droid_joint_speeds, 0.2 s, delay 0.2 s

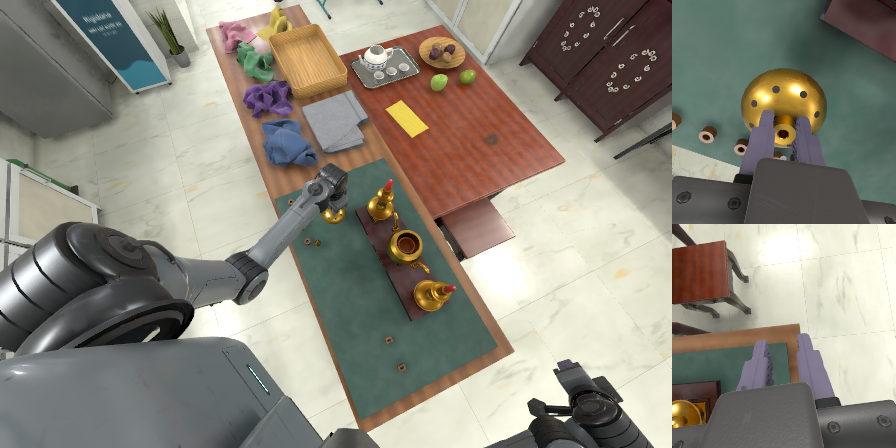R joints 1 -1 21 113 -6 -79 2, 509 -403 316, 54 -17 -82, -29 -96 0, 26. L joints 7 2 11 80 -2 -88 -14, 467 329 128, 0 1 -100, -10 -99 -1, 20. Torso joints 670. Base. Camera 199 40 978, 25 26 -93, 72 -70 0

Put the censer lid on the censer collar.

[0.00, 0.00, 0.00, 0.00, 0.00, 0.00, 0.00, 0.72, 0.01, -0.05, -0.53, 0.25, 0.16, -0.26, 0.36, 1.00, 0.000, 0.000, 0.000, 0.00]
